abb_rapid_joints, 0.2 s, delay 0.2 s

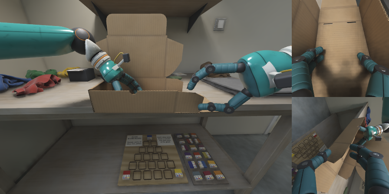R joints 25 75 -12 134 86 -37 -19, 419 -148 868, 37 76 -54, 25 48 84, 46, tips 0 -32 146, 12 31 147, -12 31 147. L joints 79 50 -52 92 98 -63 39, 529 24 822, -3 -65 -76, -99 13 -7, 86, tips 0 52 145, 12 -51 147, -12 -51 146. Torso joints 401. Base. Camera 190 -3 964, 92 -3 -39, -4 -100 0
T_ROB_R: MoveAbsJ [25.2,75.5,-12.4,133.7,86.4,-36.5,-19.0], vmax, fine, tool0;
T_ROB_R: g_MoveTo 46.4;
T_ROB_R: Set_thumb [0.0,-32.3,145.7];
T_ROB_R: Set_index [11.5,31.2,146.8];
T_ROB_R: Set_middle [-11.5,31.1,146.7];
T_ROB_L: MoveAbsJ [78.9,50.3,-51.9,92.1,97.8,-63.1,39.2], vmax, fine, tool0;
T_ROB_L: g_MoveTo 86.2;
T_ROB_L: Set_thumb [0.0,52.2,145.2];
T_ROB_L: Set_index [11.5,-51.2,146.7];
T_ROB_L: Set_middle [-11.5,-51.0,146.5];
Set_torso [401.5];
Set_base [0.0,0.0,0.0];

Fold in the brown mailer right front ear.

T_ROB_R: MoveAbsJ [33.6,69.6,-15.8,123.5,96.5,-40.8,-32.4], vmax, fine, tool0;
T_ROB_R: g_MoveTo 46.5;
T_ROB_R: Set_thumb [0.0,-32.6,145.7];
T_ROB_R: Set_index [11.5,32.2,146.7];
T_ROB_R: Set_middle [-11.5,31.0,146.8];
T_ROB_L: MoveAbsJ [78.5,50.1,-52.5,92.0,97.0,-62.6,39.2], vmax, fine, tool0;
T_ROB_L: Set_thumb [0.0,51.4,145.9];
T_ROB_L: Set_index [11.5,-51.3,146.6];
T_ROB_L: Set_middle [-11.5,-50.5,146.7];
